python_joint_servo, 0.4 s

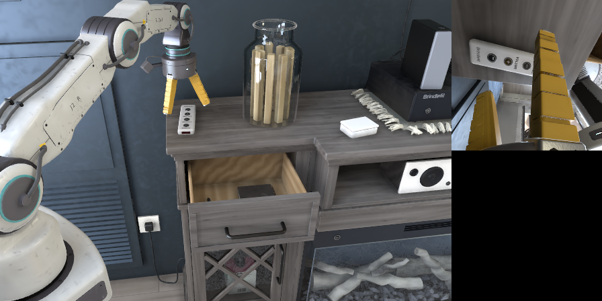R joints -17 62 36 82 37, 618 167 253, 0 0 -100, -35 -94 0, 101. Torso joints 459. Camera -72 -515 694, 68 52 -52, 61 -80 -1
arm.servo_j([-0.290, 1.089, 0.626, 1.424, 0.646])
arm.gripper.move(0.101)
torso.move(0.459)

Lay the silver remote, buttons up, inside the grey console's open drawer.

arm.servo_j([-0.291, 1.113, 0.696, 1.330, 0.648])
